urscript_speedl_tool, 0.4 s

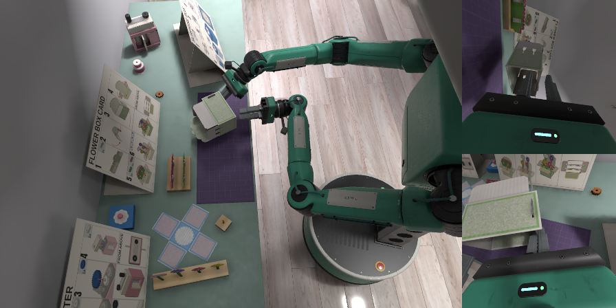R -75 1077 787, -69 61 -38, -48 0 88, 1. L 19 1035 694, -99 1 -15, -1 -100 3, 27. Base. Camera 1989, -2 89 45, 100 2 0

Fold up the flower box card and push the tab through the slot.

speedl(in_tool([0.006, 0.003, 0.017, 0.39, 0.18, -0.22]), a=5) # right
rq_move(254) # right
speedl(in_tool([0.021, -0.043, -0.074, -0.04, -0.66, 0.18]), a=5) # left
rq_move(192) # left
set_base([0.000, 0.000, 0.000])
